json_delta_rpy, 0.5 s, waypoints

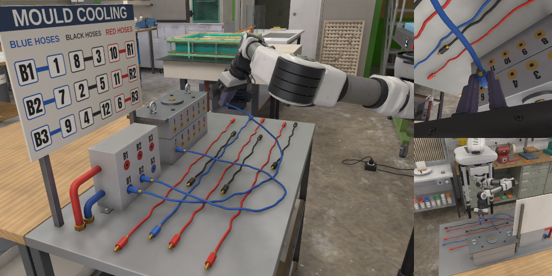R 780 -131 174, 45 -21 -87, 43 90 1, 14. Base. Camera 424 891 489, 35 -85 -38, -93 -38 -2

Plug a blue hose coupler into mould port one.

{"arm": {"position": {"x": 51.8, "y": 136.2, "z": -10.2}, "rotation": {"roll": 0.1, "pitch": 0.2, "yaw": 22.3}, "grip": 0.00}}
